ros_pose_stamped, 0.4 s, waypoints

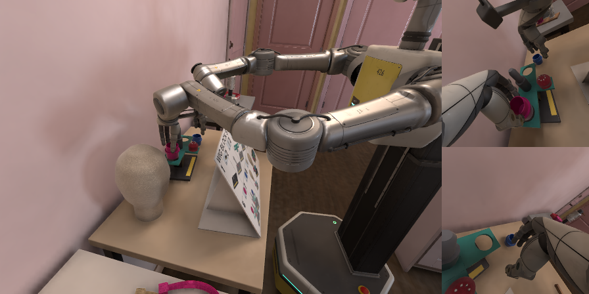R 723 -60 149, 2 -1 -100, 44 -90 2, 50, tips 13 17 134, 25 83 135, 7 84 135, -11 84 131. L 791 120 158, 3 0 -100, -45 90 -2, 38, tips 14 -23 134, 25 -78 135, 6 -77 135, -11 -72 131. Base. Camera 556 786 558, 7 -86 -50, -99 -11 5
right_pose: {position: {x: 0.7231, y: -0.0604, z: 0.1493}, orientation: {x: 0.974, y: 0.227, z: 0.008, w: 0.008}}
right_gripper: {position: 0.0501}
right_thumb: {thumb_x: 0.0131, thumb_y: 0.0173, thumb_z: 0.1339}
right_index: {index_x: 0.0252, index_y: 0.0832, index_z: 0.1353}
right_middle: {middle_x: 0.0067, middle_y: 0.0838, middle_z: 0.1350}
right_ring: {ring_x: -0.0113, ring_y: 0.0841, ring_z: 0.1313}
left_pose: {position: {x: 0.7909, y: 0.1198, z: 0.1577}, orientation: {x: -0.229, y: 0.973, z: -0.004, w: 0.015}}
left_gripper: {position: 0.0383}
left_thumb: {thumb_x: 0.0141, thumb_y: -0.0231, thumb_z: 0.1340}
left_index: {index_x: 0.0248, index_y: -0.0778, index_z: 0.1352}
left_middle: {middle_x: 0.0063, middle_y: -0.0773, middle_z: 0.1354}
left_ring: {ring_x: -0.0112, ring_y: -0.0722, ring_z: 0.1314}
base: {forward: 0.0000, left: 0.0000, turn_left: 0.000}

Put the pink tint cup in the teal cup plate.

right_pose: {position: {x: 0.7231, y: -0.0605, z: 0.1491}, orientation: {x: 0.974, y: 0.227, z: 0.008, w: 0.008}}
right_gripper: {position: 0.0499}
right_thumb: {thumb_x: 0.0135, thumb_y: 0.0165, thumb_z: 0.1341}
right_index: {index_x: 0.0251, index_y: 0.0828, index_z: 0.1354}
right_ring: {ring_x: -0.0112, ring_y: 0.0843, ring_z: 0.1313}
left_pose: {position: {x: 0.7921, y: 0.1202, z: 0.1404}, orientation: {x: -0.230, y: 0.973, z: -0.005, w: 0.016}}
left_gripper: {position: 0.0240}
left_thumb: {thumb_x: 0.0131, thumb_y: -0.0341, thumb_z: 0.1320}
left_index: {index_x: 0.0240, index_y: -0.0715, index_z: 0.1341}
left_middle: {middle_x: 0.0063, middle_y: -0.0733, middle_z: 0.1349}
base: {forward: -0.0002, left: -0.0003, turn_left: 0.000}
